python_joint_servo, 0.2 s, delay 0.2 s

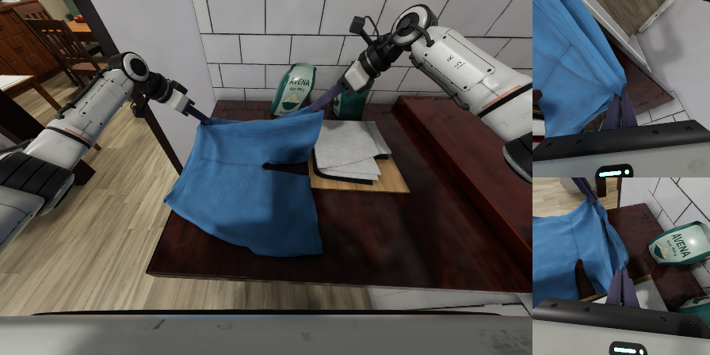R joints 83 34 -66 63 -85 73 -34, 669 -155 1023, 32 51 -80, 86 -52 1, 3. L joints 68 29 -47 57 70 -72 -26, 714 221 943, 44 -38 -82, 66 75 1, 5. Torso joints 359. Base. Head 0 52. Camera 146 0 1321, 62 0 -78, 0 -100 0
right.servo_j([1.449, 0.588, -1.158, 1.096, -1.480, 1.274, -0.587])
right.gripper.move(0.003)
left.servo_j([1.188, 0.512, -0.812, 0.987, 1.230, -1.254, -0.459])
left.gripper.move(0.005)
torso.move(0.359)
base.move(0.000, 0.000, 0.000)
head.move(0.000, 0.900)

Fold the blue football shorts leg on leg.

right.servo_j([1.468, 0.652, -1.141, 1.229, -1.413, 1.401, -0.636])
right.gripper.move(0.002)
left.servo_j([1.256, 0.559, -0.817, 0.995, 1.373, -1.442, -0.685])
left.gripper.move(0.000)
head.move(0.002, 0.900)
